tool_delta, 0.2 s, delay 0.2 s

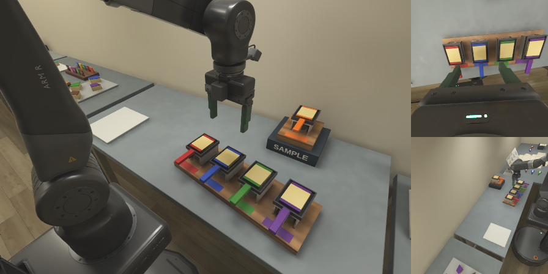R 43 297 439, 0 100 1, 73 1 -68, 90. Base. Camera 512, -3 62 78, 100 5 0

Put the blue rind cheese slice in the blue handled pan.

R500500495500499500500 B500500500
